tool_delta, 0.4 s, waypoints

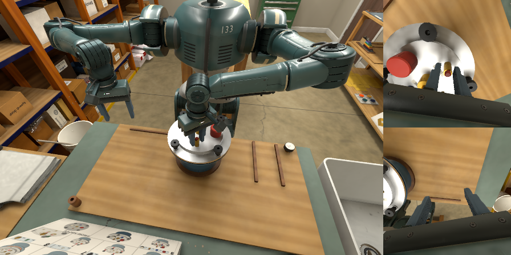R -245 410 432, 0 100 -1, -99 0 -17, 70. L 14 476 378, 0 100 0, -86 0 -51, 26. Base. Camera 676, -1 74 68, 100 1 0

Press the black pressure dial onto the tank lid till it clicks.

R500500500500499500500 L501500492501501500501 B500500500
